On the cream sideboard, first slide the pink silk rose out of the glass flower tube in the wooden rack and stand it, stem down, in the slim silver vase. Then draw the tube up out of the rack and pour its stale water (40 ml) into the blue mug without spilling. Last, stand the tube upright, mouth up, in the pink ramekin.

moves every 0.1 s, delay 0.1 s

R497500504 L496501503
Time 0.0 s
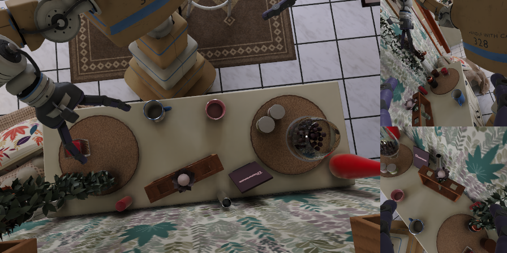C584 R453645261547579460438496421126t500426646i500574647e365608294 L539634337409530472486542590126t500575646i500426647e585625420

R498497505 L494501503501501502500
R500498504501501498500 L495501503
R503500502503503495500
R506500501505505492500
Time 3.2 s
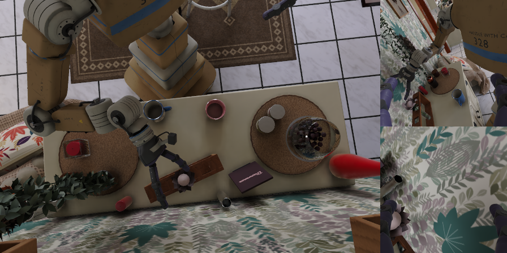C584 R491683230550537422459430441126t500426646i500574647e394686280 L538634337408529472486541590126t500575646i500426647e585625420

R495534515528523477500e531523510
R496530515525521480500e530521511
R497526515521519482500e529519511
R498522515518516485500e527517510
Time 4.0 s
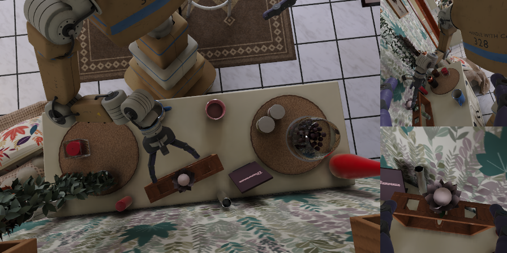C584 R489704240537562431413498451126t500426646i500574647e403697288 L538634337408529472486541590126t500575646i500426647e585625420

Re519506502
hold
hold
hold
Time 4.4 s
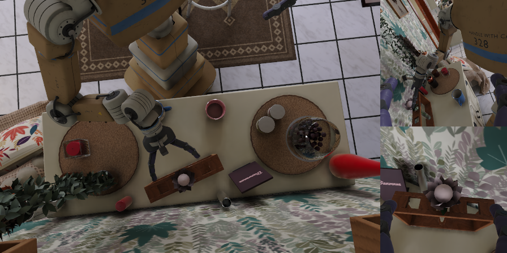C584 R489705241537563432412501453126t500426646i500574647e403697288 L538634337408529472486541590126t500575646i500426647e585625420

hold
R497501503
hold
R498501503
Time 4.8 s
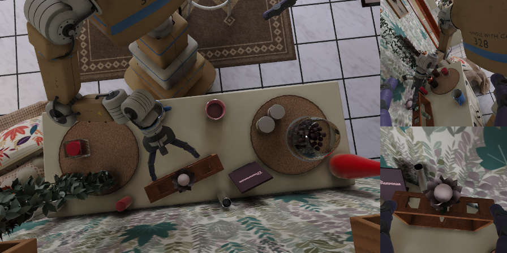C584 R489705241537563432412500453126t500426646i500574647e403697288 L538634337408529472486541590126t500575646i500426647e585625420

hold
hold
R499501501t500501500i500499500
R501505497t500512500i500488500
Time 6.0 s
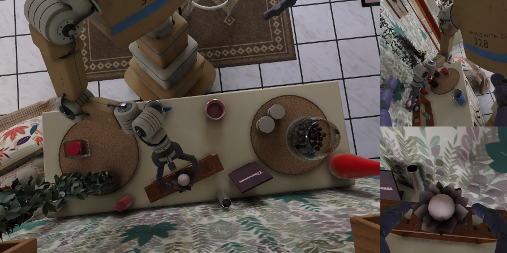C584 R494714230536563432412500453082t500447646i500546646e408701292 L538634337408529472486541590126t500575646i500426647e585625420

R498501500t500508500i500488500
R498501501t500508500i500494500
Rt500508500i500495500
Rt500509500i500496500
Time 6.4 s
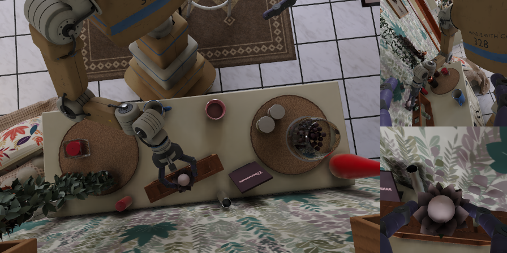C584 R494715229537563432412500453061t500457646i500534647e409702293 L538634337408529472486541590126t500575646i500426647e585626420

Rt500504500i500499500
Rt500503500i500493499
hold
R498498502t500503500i500492499
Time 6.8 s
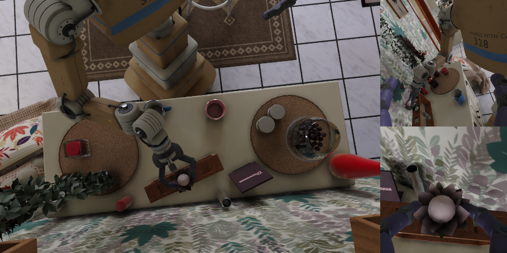C584 R494715229537563432412500453054t500461646i500532647e408701292 L538634337408529472486541590126t500575646i500426647e585626420

R498492502t500504499
R499483501
R499471501
R499461502
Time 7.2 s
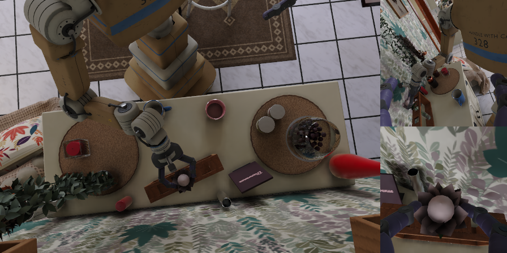C584 R494710229537563432412500453052t500462646i500530647e410702293 L538634337408529472486541590126t500575646i500426647e585626420

R499455502e547498495
R499454501e548493490
R499454501
R499454501
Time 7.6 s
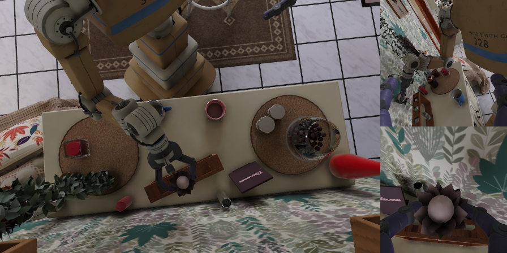C584 R494692229537563432412500453051t500462646i500530647e424703294 L539634337408529472486541590126t500575646i500426647e585625420

R498454501t500504500i500494499
R500455500
R512462494499499500500
R526472488498498500500
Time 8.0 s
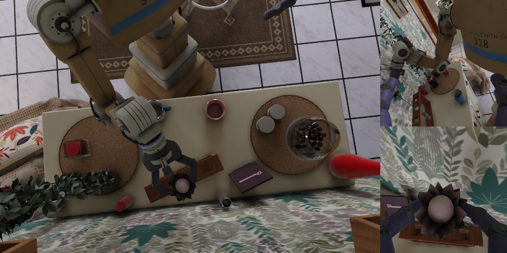C584 R495673229537563431412500453050t500463646i500529647e438696286 L538634337408529472486541590126t500575646i500426647e585626420

R537484483498498500500
R543493480498497500500t500505500i500494499
R545500478497497499500
R544504479497497499500
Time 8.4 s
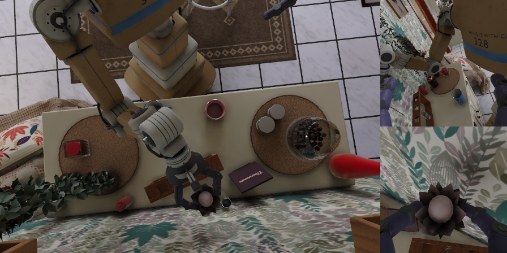C584 R512667221539562431413499450048t500464646i500529646e448686280 L539634337408529472486541590126t500575646i500426647e585626421

R541509481497497499500
R535513484497497499500
R524516489
R511515495
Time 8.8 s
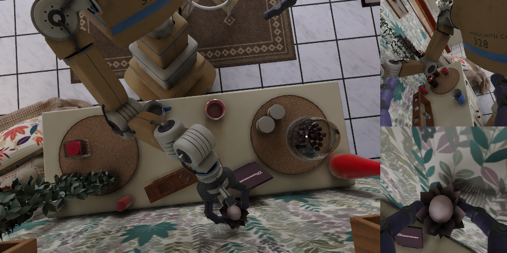C584 R529670213541559431415497447047t500464646i500528646e453679278 L539634337408529472486541590126t500575646i500426647e585626421

R503510499t500504499i500493499
R499504501500499499500
hold
hold
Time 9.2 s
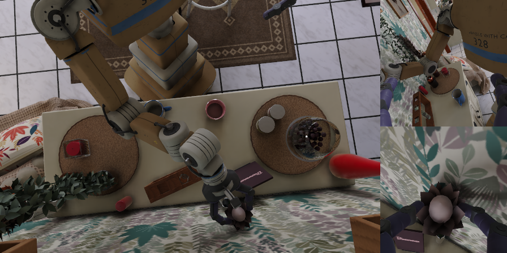C584 R531674212542559431416497446046t500465646i500527647e453680278 L539634337408529472486541590126t500575646i500426647e585626421

R497507502
R495514501i500496499
R494518501t500502500i500497499
R496518501
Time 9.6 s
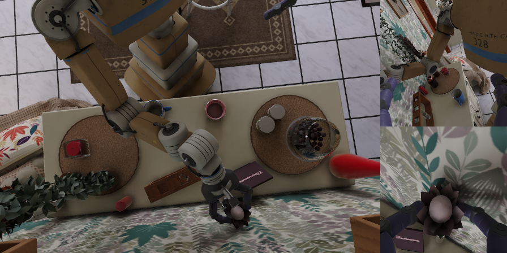C584 R530677212542559431416498446045t500465646i500526646e452681279 L539634337408529472486541590126t500575646i500426647e585626421

R497521501t500501500i500498500
R498524500t500502500
R498531500t500503500
R497538500t500502500e500501501
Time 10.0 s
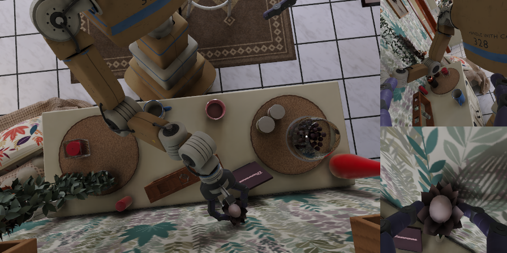C584 R530687211542559431416498446045t500465646i500527647e449685280 L539634337408529472486541590126t500575646i500426647e585626421

R497543500 L494501503
R497544500
R497543500t500501500
R497541501i500498500
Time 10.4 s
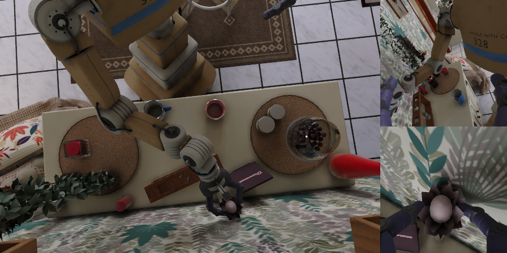C584 R530705211542559431416498446045t500466646i500527647e443690282 L538634337408529472486541590126t500575646i500426647e585626421

R497535501i500499500
R498528501
R498519501
R498512502499500499500e517490497
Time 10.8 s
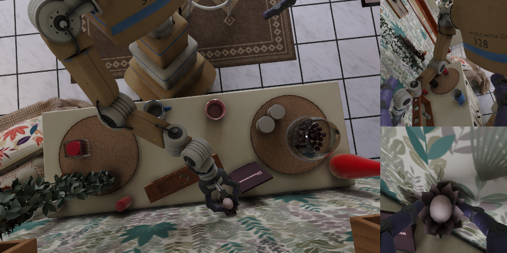C584 R530719210542559431416497446045t500465646i500527647e442693285 L539634337408529472486541590126t500575646i500426647e585626421

R498504502
R499498501499500499500
hold
R500495503
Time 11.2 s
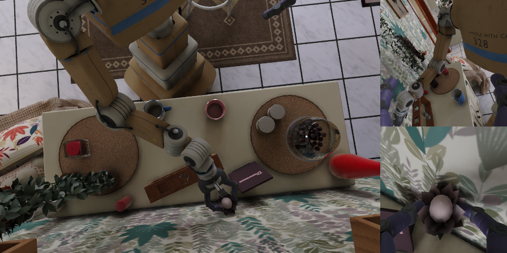C584 R530722210542559431415497447045t500465646i500527647e441693285 L538634337408529472486541590126t500575646i500426647e585626421

hold
hold
hold
hold
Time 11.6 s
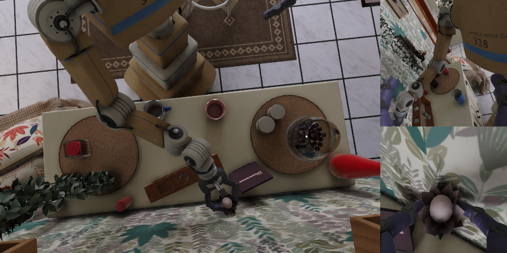C584 R530722210542559431415497447045t500465646i500527647e441693285 L539634337408529472486541590126t500575646i500426647e585626421

R500495502
R501494502
hold
R500494502
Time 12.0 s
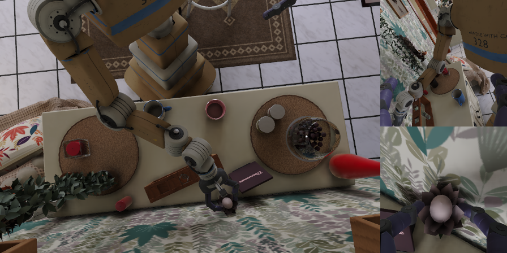C584 R530722210542559431415497447045t500465646i500527647e441693285 L538634337408529472486541590126t500575646i500426647e585626421

hold
hold
Rt500500499
R500495503t500500499i500499500
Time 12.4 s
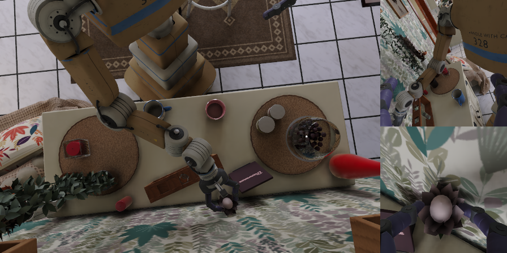C584 R530721210542559431415497447045t500465646i500527647e442693285 L538634337408529472486541590126t500575646i500426647e585626421

R500494504t500499500i500501500
R498493505499500500500t500497501i500504500
R494492509t500494501i500507500
R490487514t500484500i500520500
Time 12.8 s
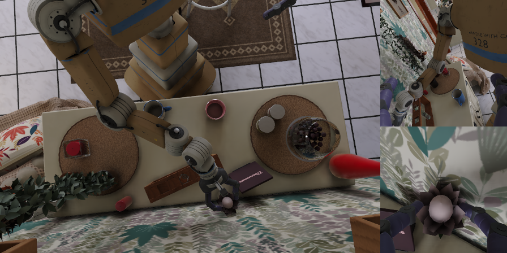C584 R530721210541559431415497447050t500463646i500529647e442693285 L539634337408529472486541590126t500575646i500426647e585626421

R484481523500500499500t500480500i500525500
R476479529500500499500t500487499i500520499
R466487530498497498500
R458497528497495497500e466514510
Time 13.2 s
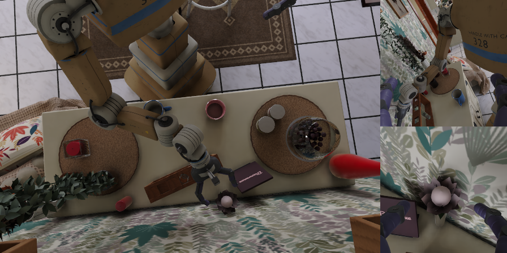C584 R523714220543559431416498446092t500444646i500553647e434696286 L539634337408529472486541590126t500575646i500426647e585626421

R452505526496492496500e457516518
R451509523495491495500e454514525
R450513521494490494500e451507526
R450516520494489494500
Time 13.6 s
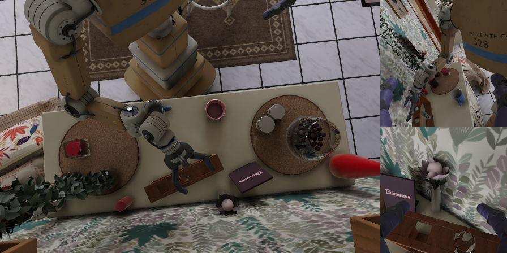C584 R504715230555551434423499436094t500444646i500555646e411703294 L538634337408529472486541590126t500575646i500426647e585626421

R455518517494488494500
R462519513494488494500
R476517506496491495500
R488514501497494496500
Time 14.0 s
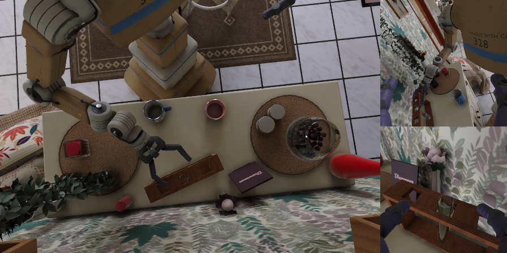C584 R488722236569541440435500424094t500444646i500555646e385699304 L538634337408529472486541590126t500575646i500426647e585626420

R496508500498497498500
hold
hold
hold
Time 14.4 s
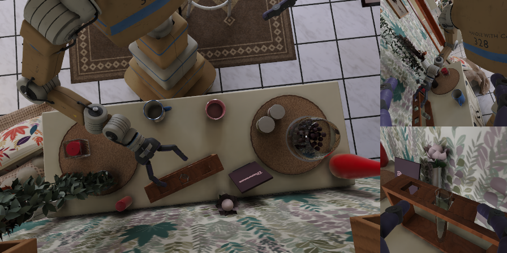C584 R487724236572538442438500422094t500444646i500555646e381697306 L538634337408529472486541590126t500575646i500426647e585626420

R502502499t500514500i500488500
R506504495
R509506492t500511500i500488500
R510508491i500488500
